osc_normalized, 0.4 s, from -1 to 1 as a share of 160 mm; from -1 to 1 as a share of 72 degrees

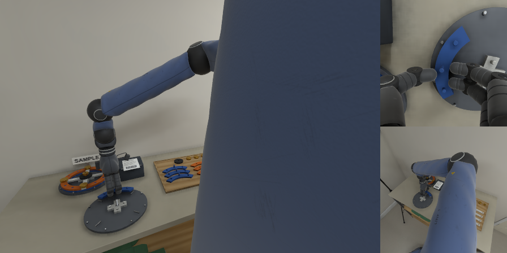R 785 173 28, 0 0 -100, -100 0 0, 21, tips 0 -24 159, 15 20 160, -15 20 160. Base. Camera 64 229 491, 82 -51 -26, -53 -85 -1

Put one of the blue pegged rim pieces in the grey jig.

[-0.001, -0.003, -0.017, -0.001, -0.029, 0.006, 0.92, 0.000, 0.000, 0.000, 0.000, 0.000, 0.000, 0.000, 0.000, 0.000, 0.000, 0.000, 0.000]
